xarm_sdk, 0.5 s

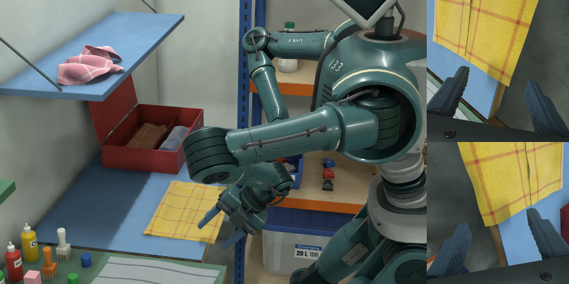R 366 -122 22, 64 1 -77, 77 1 64, 65. L 363 128 23, 65 0 -76, -76 0 -65, 65. Base. Camera 147 1267 799, 17 -89 -42, -98 -19 0
right.set_servo_cartesian([366.3, -122.0, 22.2, 140.3, 0.1, 90.8])
right.set_gripper_position(504)
left.set_servo_cartesian([363.1, 128.4, 23.4, -139.6, -0.4, -90.0])
left.set_gripper_position(503)
base.move(0.0, 0.0, 0.0)

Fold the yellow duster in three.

right.set_servo_cartesian([380.2, -120.8, 0.2, 140.3, 0.1, 90.9])
right.set_gripper_position(527)
left.set_servo_cartesian([375.0, 129.6, 2.1, -139.8, 0.2, -89.9])
left.set_gripper_position(526)
